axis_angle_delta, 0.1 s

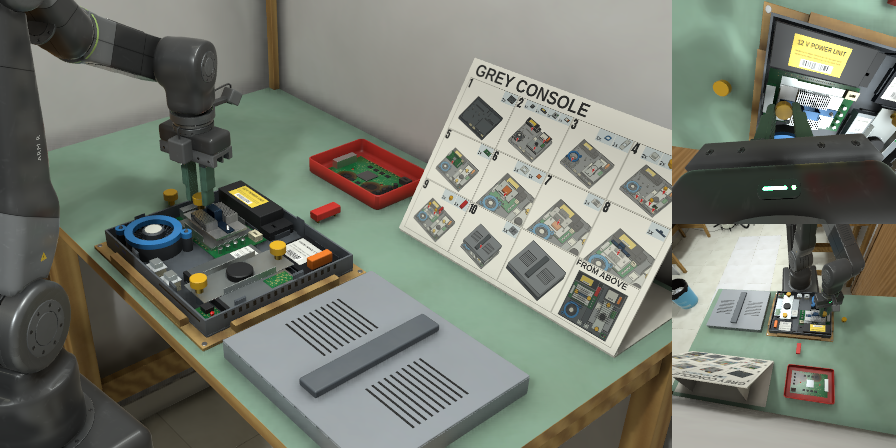R 452 100 57, 0 0 -100, 17 -98 0, 23. Base. Camera -286 -892 734, 63 58 -52, 68 -73 0

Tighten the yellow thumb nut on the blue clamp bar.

position: 0.0 0.0 0.0; rotation: 0.00 0.00 -1.00 26.5; gripper: 0.0
base: 0.0 0.0 0.0
